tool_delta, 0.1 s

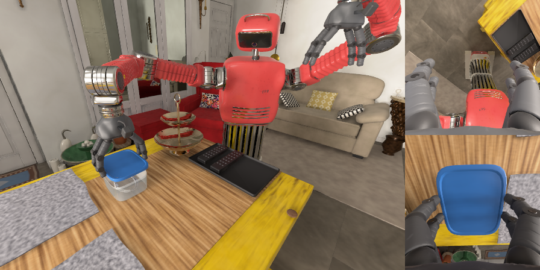R -239 311 467, 1 100 0, -70 0 -71, 110, tips 19 -64 148, 18 62 147, -18 62 147, -18 -63 147. L 407 27 614, 0 100 -1, -100 0 -3, 126, tips 18 74 147, 18 -74 147, -18 -74 147, -18 74 147. Camera 410, 1 43 91, 100 -1 0

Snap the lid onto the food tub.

R497503501500500501485t500530502i500453498m500452497r500549498 L500500500
